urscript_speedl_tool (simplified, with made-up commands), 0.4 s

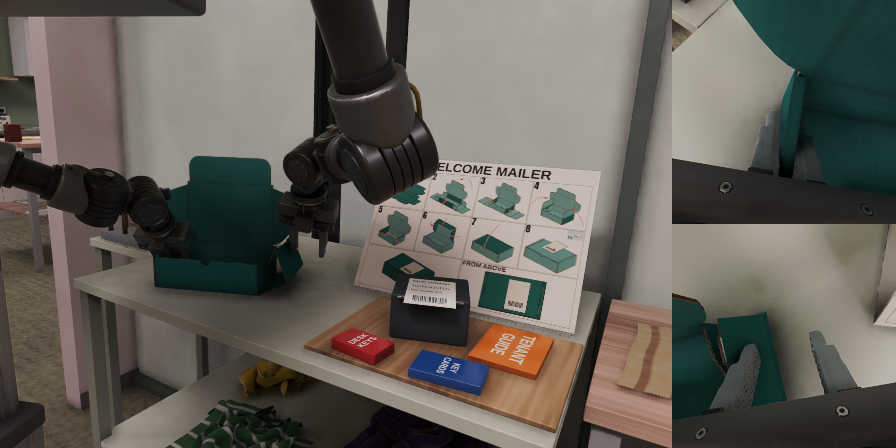R -50 271 979, -1 90 44, 98 11 -19, 48. L -336 325 1041, 10 76 64, 99 0 -16, 9. Base. Camera 350, 1 22 98, 100 -3 0

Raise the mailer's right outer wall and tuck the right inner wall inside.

right: speedl(in_tool([-0.004, -0.107, 0.004, 0.29, 0.16, 0.15]), a=5)
right: rq_move(143)
left: speedl(in_tool([0.000, 0.000, 0.000, 0.00, 0.00, 0.00]), a=5)
left: rq_move(241)
set_base([0.000, 0.000, 0.000])
